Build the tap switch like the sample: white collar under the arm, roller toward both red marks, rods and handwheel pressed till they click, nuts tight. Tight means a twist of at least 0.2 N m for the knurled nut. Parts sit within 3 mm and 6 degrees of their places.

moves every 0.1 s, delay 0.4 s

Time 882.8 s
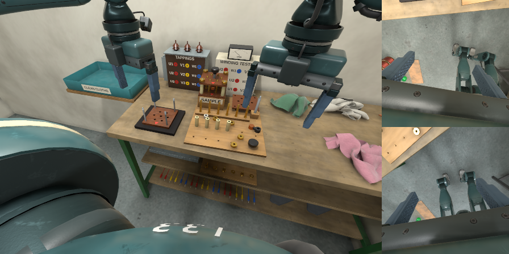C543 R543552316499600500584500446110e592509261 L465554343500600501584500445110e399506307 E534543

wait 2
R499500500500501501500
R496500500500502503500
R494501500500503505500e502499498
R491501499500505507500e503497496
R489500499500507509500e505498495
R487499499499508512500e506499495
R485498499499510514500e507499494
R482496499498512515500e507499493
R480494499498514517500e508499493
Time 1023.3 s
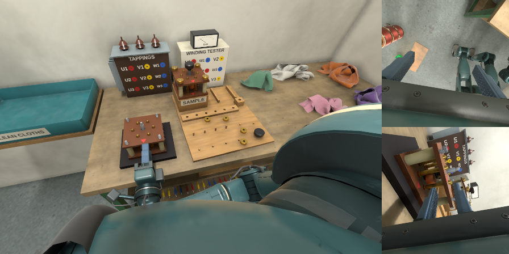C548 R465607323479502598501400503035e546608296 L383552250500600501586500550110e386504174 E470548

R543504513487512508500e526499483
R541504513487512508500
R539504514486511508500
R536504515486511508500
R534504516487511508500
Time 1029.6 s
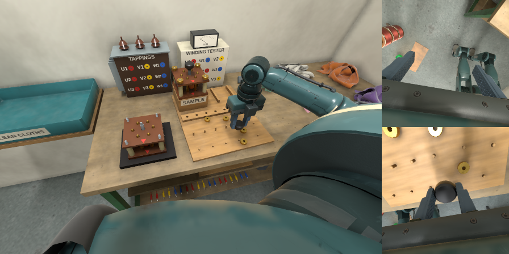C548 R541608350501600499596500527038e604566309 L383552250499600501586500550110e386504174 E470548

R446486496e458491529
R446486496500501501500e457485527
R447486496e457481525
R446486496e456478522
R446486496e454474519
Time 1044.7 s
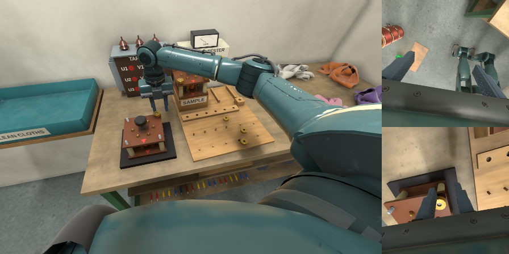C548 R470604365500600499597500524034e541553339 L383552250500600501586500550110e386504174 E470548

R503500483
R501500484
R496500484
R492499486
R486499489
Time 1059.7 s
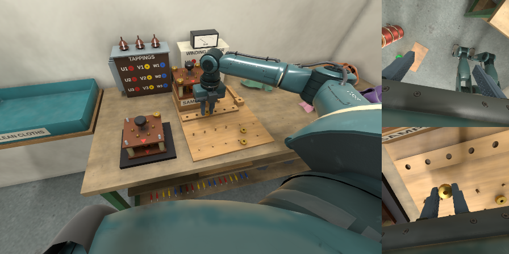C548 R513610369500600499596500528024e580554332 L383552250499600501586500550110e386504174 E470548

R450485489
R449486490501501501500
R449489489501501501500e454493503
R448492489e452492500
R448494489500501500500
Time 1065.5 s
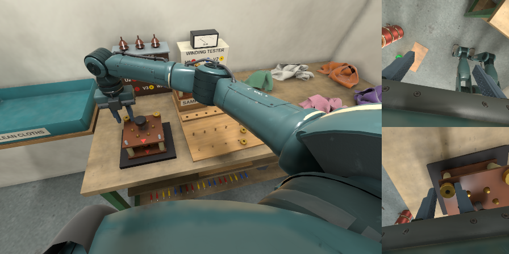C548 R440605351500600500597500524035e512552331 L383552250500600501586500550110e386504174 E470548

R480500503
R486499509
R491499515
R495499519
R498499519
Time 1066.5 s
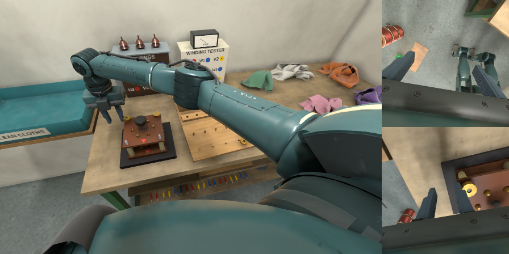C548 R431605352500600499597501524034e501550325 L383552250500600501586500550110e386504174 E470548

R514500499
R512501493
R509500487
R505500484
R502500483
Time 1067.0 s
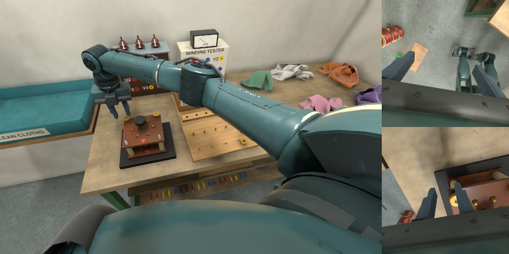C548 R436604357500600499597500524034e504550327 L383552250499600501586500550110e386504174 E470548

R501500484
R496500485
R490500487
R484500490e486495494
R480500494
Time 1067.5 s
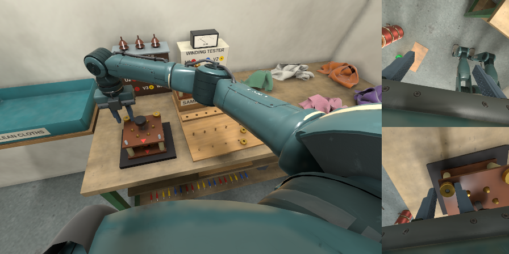C548 R440604351501600500597500524035e512552331 L383552250500600501586500550110e386504174 E470548

R480500504
R485500510
R491500516
R496500518
R499500518
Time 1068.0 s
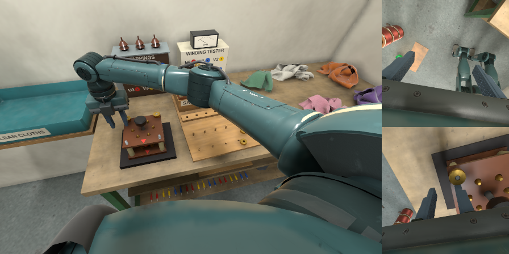C548 R435605346501600499597499523034e509552330 L383552250499600501586500550110e386504175 E470548

R499499518
R498499517
R499499515
R504500511
R512500509
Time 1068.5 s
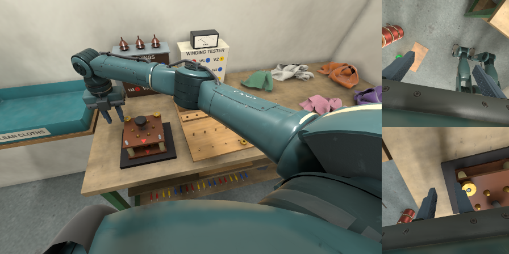C548 R431605352500600499597501524033e501550325 L383552250500600501586500550110e386504174 E470548

R517500507
R517500503
R516500496
R515500490
R511501486
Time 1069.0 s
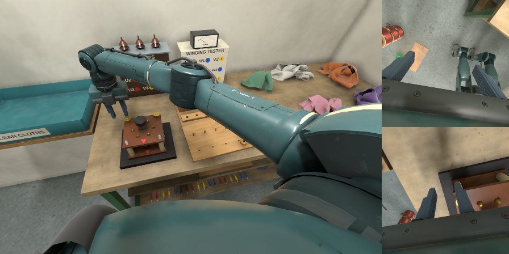C548 R433605358500600499597500524034e499548324 L383552250500600501586500550110e386504174 E470548

R505501486
R501500491
hold
R500500499
hold
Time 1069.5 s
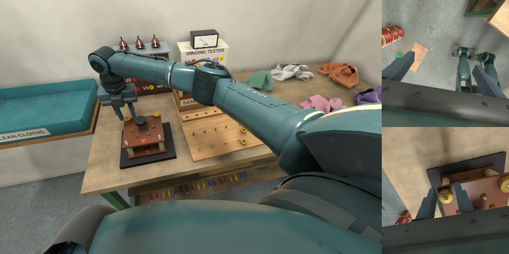C548 R440605355500600500597500524034e511552331 L383552250500600501586500550110e386504174 E470548

R500500500500497500500
R500500500500481500500e500494502
R500500500500463500500
R500499500500454500500
R500500500500452500500
R500500500500452500500
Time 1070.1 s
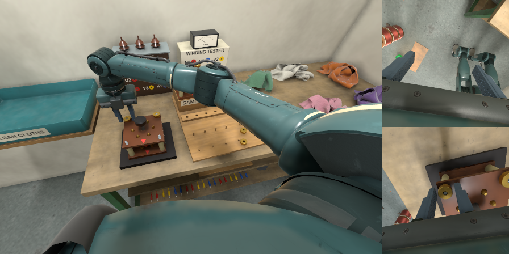C548 R441605353500600499597500525034e513553332 L383552250500600501586500550110e386504174 E470548

R500500500500452500500
R500500500500452500500
R500500500500452500500
R500500500500452500500e500495501
R499500500501452500500
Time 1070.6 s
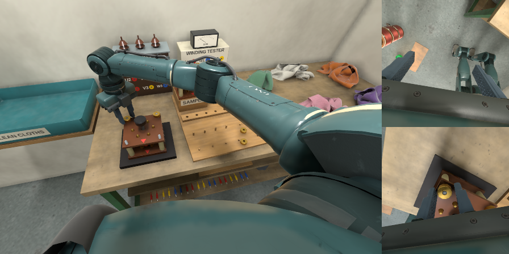C548 R441604353500600499552501586034e513551332 L383552250499600501586500550110e386504174 E470548

R500500501501452500500
R500500500500455500500
R500500500500471500500
hold
hold
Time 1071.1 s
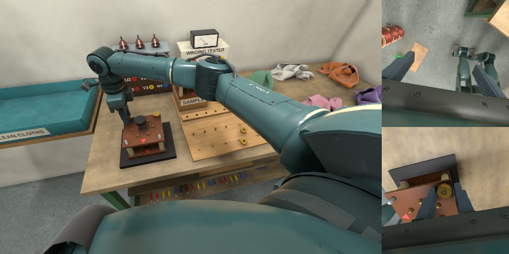C548 R441604353500600499468501595034e513549332 L383552250500600501586500550110e386504174 E470548

hold
R500500500500500500483
hold
hold
hold
hold
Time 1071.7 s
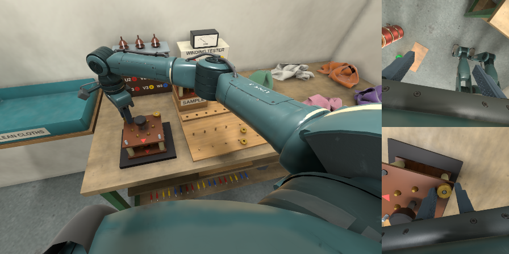C548 R441604353500600500431500573034e513549332 L383552250499600501586500550110e386504174 E470548

hold
R499500501500512500500
R499500501500532500500e500500499
R499500501500547500500
R499500501500552500500
R499500502500553500500e499499500
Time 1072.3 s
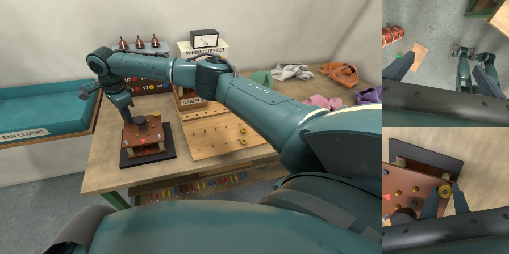C548 R441604353500600499431501572026e513549332 L383552250499600501586500550110e386504174 E470548

R499500502500553500500
R499500502500554501500
R499500502500554501500
R499500502500554500500
R499500502500553500500
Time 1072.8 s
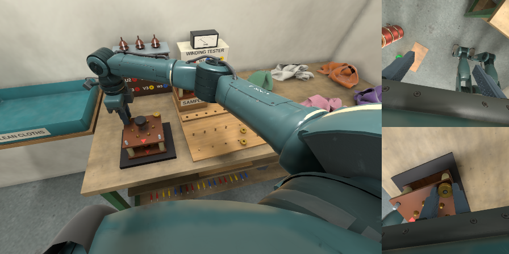C548 R441604353501600499499501600026e513550332 L383552250499600501586500550110e386504174 E470548

R499500502500553500500e500501499
R499500502501554500500
R500500502501554500500
R500500500500553501500
R500500500500553501500
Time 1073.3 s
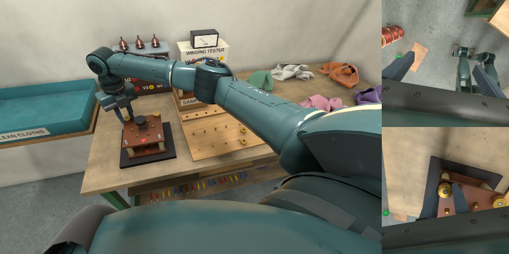C548 R441604353501600499581500559026e512551332 L383552250499600501586500550110e386504175 E470548

R500500500500553500500e500500500
R499500500500553500500
R499500500500554500500
R498500500500543501500
R499500501500522500500
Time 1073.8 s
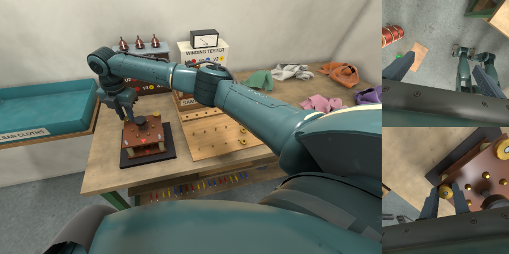C548 R441604353500600499595500469026e512553331 L383552250499600501586500550110e386504174 E470548

hold
hold
R499500502500523501500
R499500502500542501500
R499500502501534500500
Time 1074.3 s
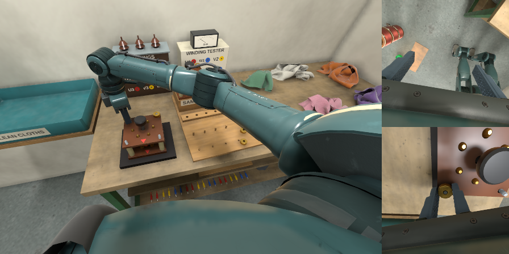C548 R441604353501600499548499412025e512555331 L383552250499600501586500550110e386504174 E470548

hold
R500500502
hold
R500500502500500500510
R500500502500500500509
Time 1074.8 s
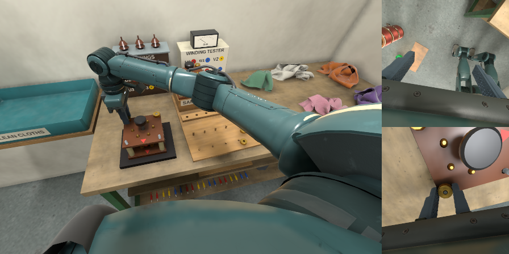C548 R441604353500600499511499401026e512556330 L383552250499600501586500550110e386504174 E470548

hold
hold
R500500499500496500500
R500500500500478500500e502497501
R500500500500458500500
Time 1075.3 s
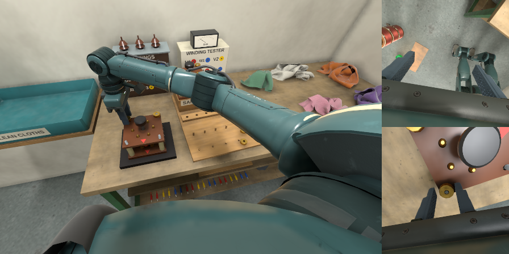C548 R441604353501600499508499400034e511556330 L383552250500600501586500550110e386504174 E470548

R500500500500447501500
R500500500500445501500e503494503
R500500501500446500500
R500499501501446500500
R500500499500445500500
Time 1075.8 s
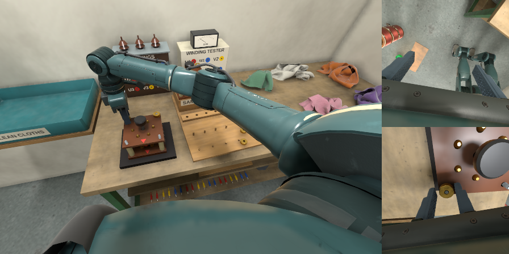C548 R441604353501600499547499412034e512555331 L383552250500600501586500550110e386504174 E470548

R501500500500449500500
R500500500500467500500
hold
hold
hold
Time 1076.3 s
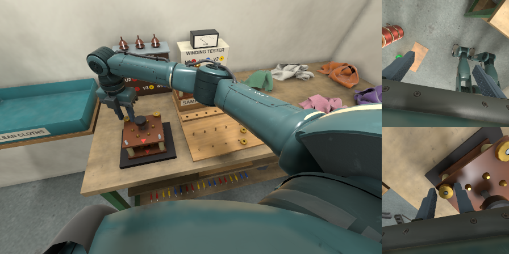C548 R441604353500600499600500490034e512553332 L383552250500600501586500550110e386504174 E470548

R500500500500500500483
hold
hold
hold
R500500500500512500500
R500500500500533500500e500500500
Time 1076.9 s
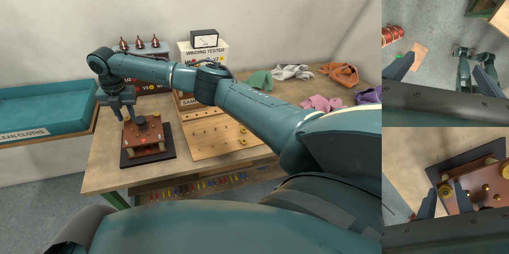C548 R441604353500600499600500510034e512552332 L383552250499600501586500550110e386504174 E470548

R500500500500548500500
R500500500500554500500
R499500500500556500500e500504498
R499500500500556500500
R499500500500544501500
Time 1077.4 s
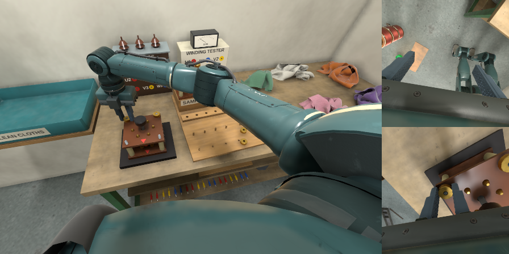C548 R441604353500600499599500489025e512553331 L383552250499600501586500550110e386504174 E470548

R499500501500523501500
hold
hold
R499500501500523500500e500498500
R499500501500542500500
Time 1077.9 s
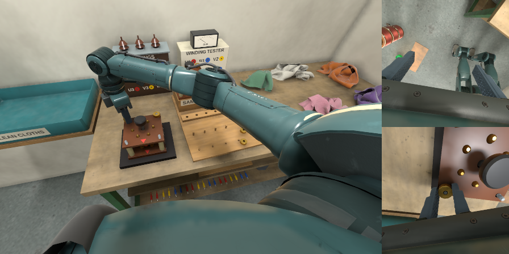C548 R441604353501600499553499415026e512555331 L383552250499600501586500550110e386504174 E470548

R500500502501534500500
R500501502501514500500
hold
hold
R500501502500500500510
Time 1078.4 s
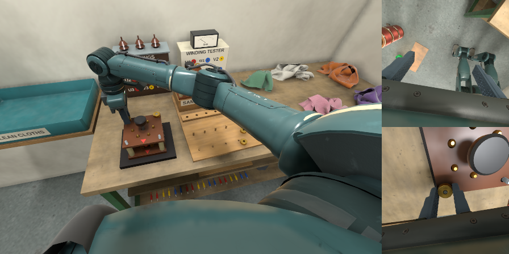C548 R441604353500600499521499402027e512555331 L383552250499600501586500550110e386504174 E470548

R500501502500500500509
hold
hold
R500499500500488500500
R500500500500467500500
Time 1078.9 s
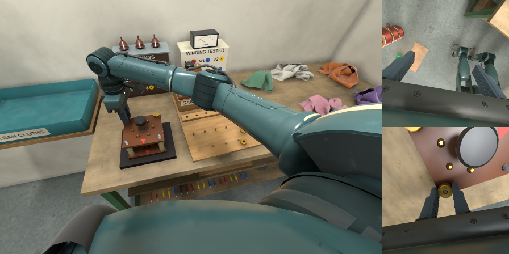C548 R441604353500600499509499400027e512555331 L383552250499600501586500550110e386504174 E470548

R500500500500452500500
R500500500500446500500
R500500500500445500500e501494502
R500500500500445500500
R501499500500445500500
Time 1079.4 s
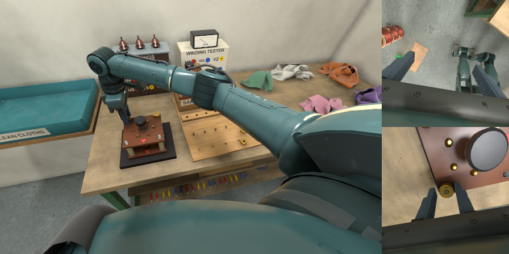C548 R441605353500600499529499404034e512555331 L383552250500600501586500550110e386504174 E470548

R500500500500446500500
R500500500500457500500
R500500500500478500500
hold
R500500500
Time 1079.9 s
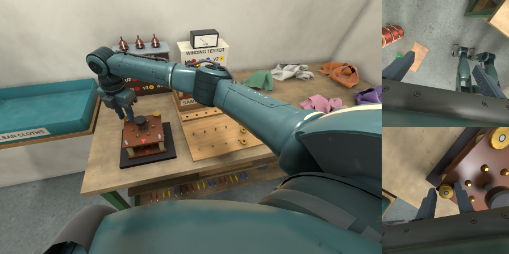C548 R441604353501600499596499471034e512553331 L383552250500600501586500550110e386504174 E470548

R500500500500500500483
hold
hold
hold
R500500500500504500500
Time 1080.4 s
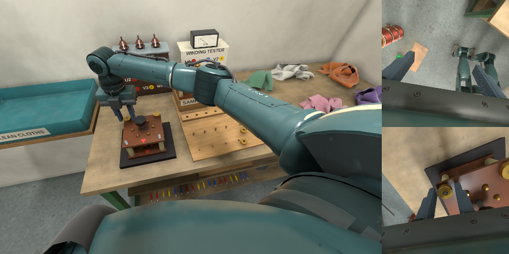C548 R441604353501600499600500510034e512552331 L383552250499600501586500550110e386504174 E470548

R500500500500522500500e501499500
R500500500500542500500
R500500500500552500500
R499500500500555500500e500502499
R499500500500556500500
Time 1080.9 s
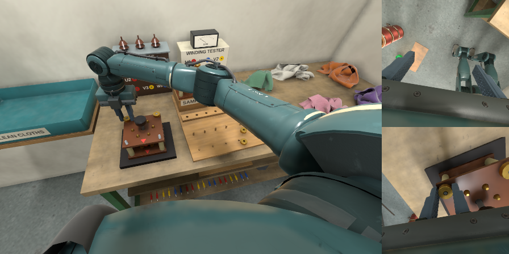C548 R441604353500600499600500508025e512553331 L383552250500600501586500550110e386504174 E470548

R499500500500553501500
R498500500500534501500
R499500501500514500500
hold
hold
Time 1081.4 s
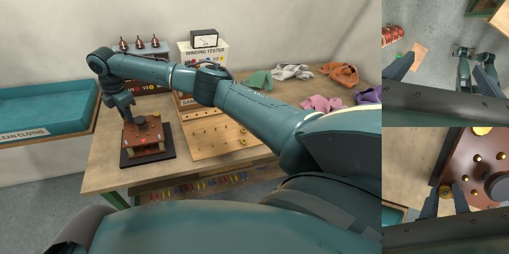C548 R441604353501600499571499430026e512553331 L383552250500600501586500550110e386504174 E470548

R499500502501501500510
hold
R500500501
hold
R500499500
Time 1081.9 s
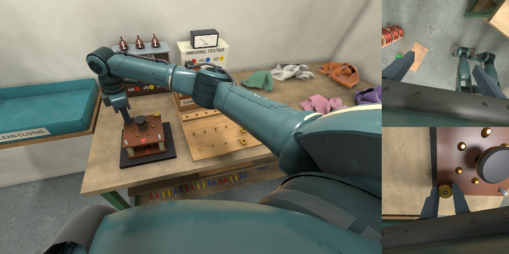C548 R441604353501600499548499412025e512554331 L383552250499600501586500550110e386504174 E470548

R500492500
R503482500500500501505
R511468499
R522461497499498500500e521484513
R536467495499494499500
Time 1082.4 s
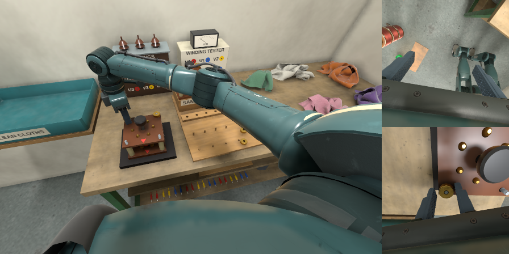C548 R441604353501600500547499412035e512554331 L383552250499600501586500550110e386504174 E470548

R548481495500489500500
R554495495500485500500e557500514
R556503494499482499500e558497510
R555507493499481499500
R552509494499480500500
